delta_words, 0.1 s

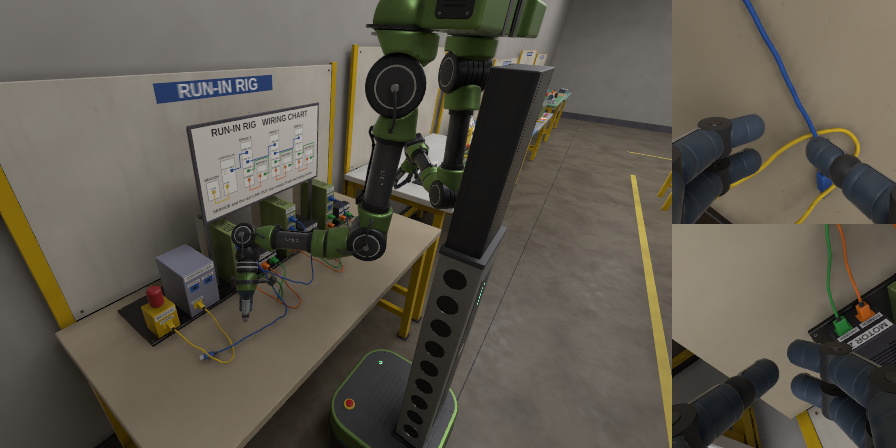R 316 600 1428, -38 91 18, -85 -26 -46, 6, tips 0 -12 146, 12 11 146, -12 11 147. L -237 736 724, -10 99 -2, 20 0 -98, 25, tips 0 22 145, 12 -20 146, -12 -20 146. Base. Camera 843, 2 50 87, 100 -5 0

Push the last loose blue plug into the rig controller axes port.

R right 0 open 1t500500500i500500501m500500499 L left 28 down 28 near 22 ccw 9 tipleft 1 close 1t500500500i500500500m500500500
